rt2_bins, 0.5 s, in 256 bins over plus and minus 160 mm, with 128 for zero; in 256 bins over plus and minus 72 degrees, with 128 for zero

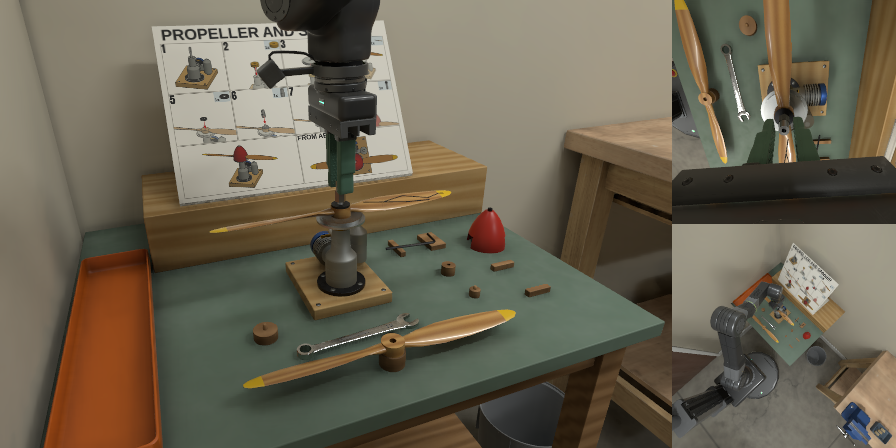R 585 193 179, 0 0 -100, 100 4 0, 21. Base. Camera 17 411 396, 85 -32 -42, -35 -94 -1

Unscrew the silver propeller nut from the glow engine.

0 128 128 128 128 128 42 206 128 128 128
